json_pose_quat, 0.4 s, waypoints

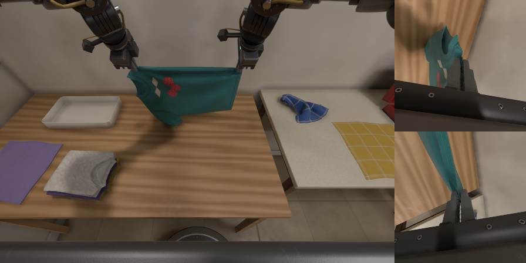R 679 -157 324, 44 0 -90, 90 0 44, 5. L 677 234 325, 44 0 -90, 90 0 44, 4. Base. Head 0 52. Camera 125 0 647, 61 0 -79, 0 -100 0
{"right": {"position": [0.679, -0.157, 0.324], "rotation": [0.159, 0.689, 0.689, 0.158], "gripper": 0.005}, "left": {"position": [0.677, 0.234, 0.325], "rotation": [0.158, 0.687, 0.691, 0.159], "gripper": 0.004}, "base": [0.000, 0.000, 0.000], "head": [0.000, 0.909]}

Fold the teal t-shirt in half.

{"right": {"position": [0.639, -0.157, 0.289], "rotation": [0.148, 0.691, 0.692, 0.147], "gripper": 0.007}, "left": {"position": [0.637, 0.235, 0.290], "rotation": [0.148, 0.689, 0.693, 0.149], "gripper": 0.001}, "head": [-0.001, 0.909]}
